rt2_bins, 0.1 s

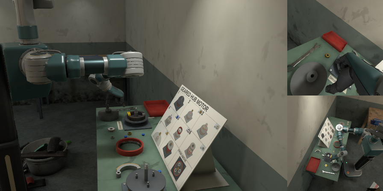R 462 84 93, 2 14 -99, 99 -14 0, 56, tips 15 -2 124, 15 93 127, 6 44 75, -10 41 66, -21 39 60. Base. Camera -41 -1104 585, 47 82 -32, 87 -50 1

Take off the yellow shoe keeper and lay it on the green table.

0 130 125 129 131 128 127 120 128 129 128 128 130 128 128 128 128 128 128 128 128 128 128 128 128 128
